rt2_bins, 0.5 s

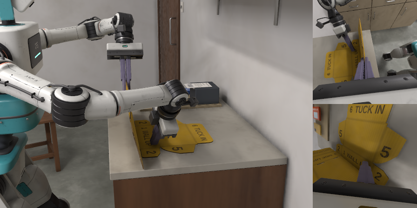R 524 -151 859, -17 57 -80, 12 -80 -59, 0. L 443 -34 1014, -3 -50 -87, -100 1 3, 3. Base. Camera 387 -1226 1337, 13 94 -31, 99 -14 -2

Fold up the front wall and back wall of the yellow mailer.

0 129 127 130 128 128 128 255 154 128 128 128 130 128 255 128 128 128
